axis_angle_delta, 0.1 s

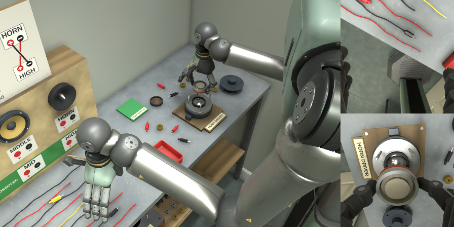R 348 -353 146, 0 -1 -100, 89 -45 1, 51, tips 0 -36 145, 23 82 144, 0 33 147, -23 78 145. L 499 194 202, 0 0 -100, 0 -100 0, 126, tips 0 76 145, 23 -74 147, 0 -74 147, -23 -74 147. Base. Camera 226 616 1001, 17 -67 -72, -97 -25 1

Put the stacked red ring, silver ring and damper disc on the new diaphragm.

right position: -0.1 0.1 -3.2; rotation: -0.05 0.45 0.89 0.7; gripper: 3.6; thumb: 0.0 0.7 -0.1; index: 0.0 -0.1 0.0; middle: 0.0 -1.0 -0.2; ring: 0.0 0.0 0.0
left position: 0.2 0.0 -0.1; rotation: -1.00 -0.06 0.02 0.1
base: 0.0 0.0 0.0
